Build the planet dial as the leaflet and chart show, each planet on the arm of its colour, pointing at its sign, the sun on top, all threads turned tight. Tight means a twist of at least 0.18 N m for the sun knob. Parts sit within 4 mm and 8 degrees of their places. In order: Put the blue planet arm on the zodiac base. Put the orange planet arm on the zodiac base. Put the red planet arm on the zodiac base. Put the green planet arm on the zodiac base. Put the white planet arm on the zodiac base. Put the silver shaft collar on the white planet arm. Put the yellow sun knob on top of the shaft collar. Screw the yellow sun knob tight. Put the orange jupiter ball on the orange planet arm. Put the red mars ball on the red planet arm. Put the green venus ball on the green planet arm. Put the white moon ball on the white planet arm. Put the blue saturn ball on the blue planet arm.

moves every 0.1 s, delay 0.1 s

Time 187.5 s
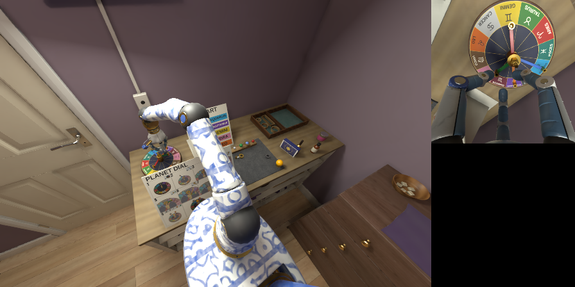C550 R425671383500600500440500580037t500473646i523513646m477513646e487575338

R553488516500508499500
R553487516500508500500
R552487516499508500500
R553488517499508499500
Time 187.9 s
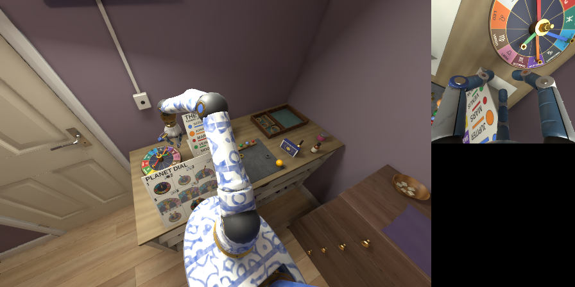C550 R445666389500600501449499586037t500473646i523513646m477513646e498569337

R553489516499508499500
R553489515500509500500e529491496
R553493512500509500500e528492496
R552500508500508499500e526494495
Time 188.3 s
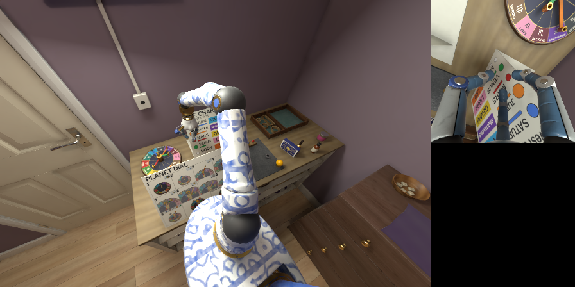C550 R467661395500600500460500592037t500473646i523513646m477513646e510564335

R551508502500508499500
R551516497500508499500
R551520494500508500500
R551522493500508500500
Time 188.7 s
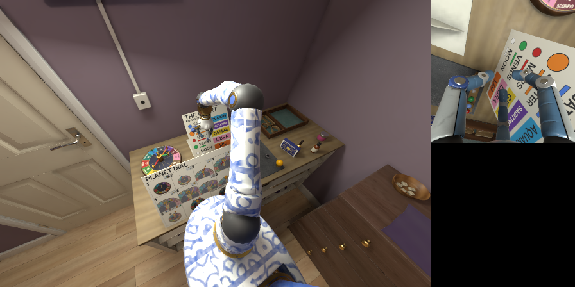C550 R492665396500600500473500596037t500473646i523513646m477513646e523561332

R551523493500508500500
R551523493500508500500
R551522493500508499500
R551522492500508499500
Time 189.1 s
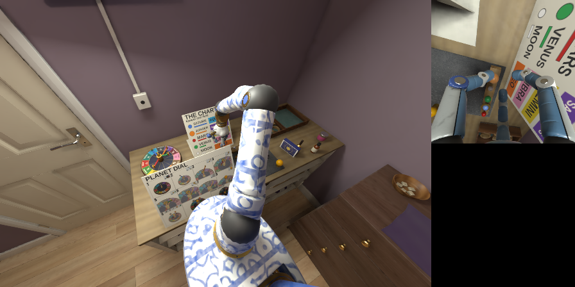C550 R511674393500600500483500599037t500473646i523513646m477513646e530561331

R551522492500508500500
R551522493500508500500
R547523493500508500500e525512502
R538524494500506499500e521514503
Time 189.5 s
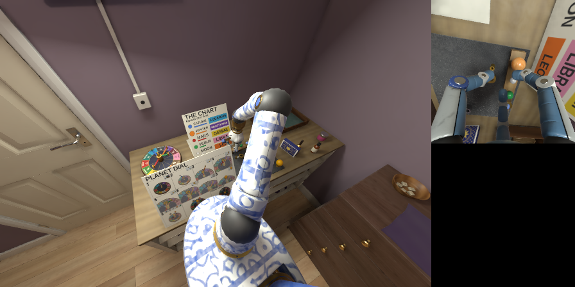C550 R535684389500600500496500600037t500473646i523513646m477513646e542565331

R526522496500504499500e514513505
R512517498
R504510500
hold
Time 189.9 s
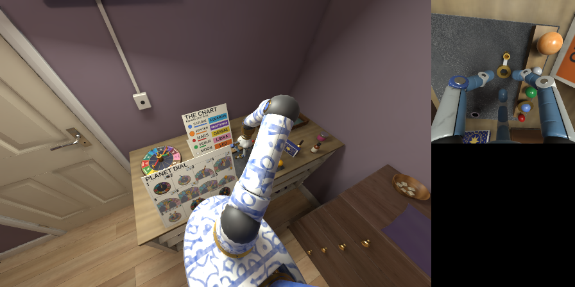C550 R544692387500600500501500600037t500473646i523513646m477513646e547570333

hold
hold
R500500500
hold
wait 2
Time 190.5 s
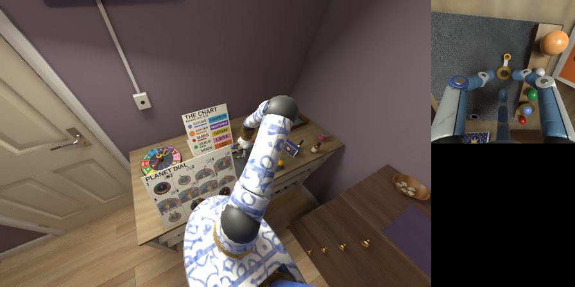C550 R544694388500600500501500600037t500473646i523513646m477513646e546570334

R500505500
R499510500
R499514501
R499515500
R499513500
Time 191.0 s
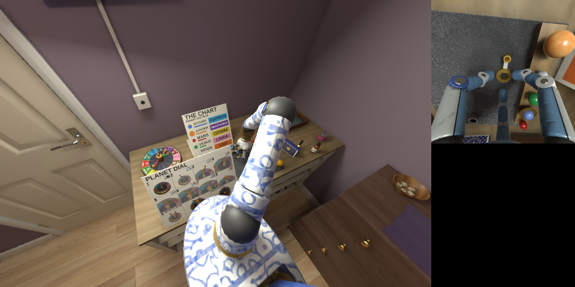C550 R544698388500600500501500600037t500473646i523513646m477513646e547574336

R499509500
R500504500
hold
Rt500502500i498499500m502499500
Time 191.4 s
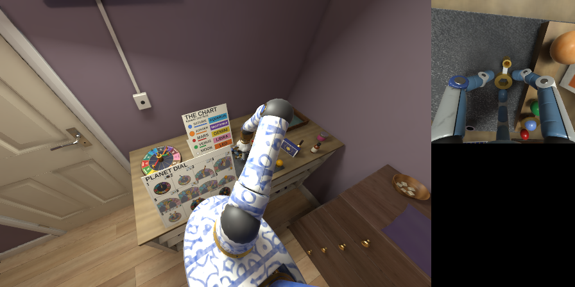C550 R544701388500600500501500600037t500473646i523513646m477513646e546575337

Rt500505500i496498500m504498500
hold
Rt500505500i496497500m504498500
Rt500505500i495497500m504498500
Rt500501500m504498500
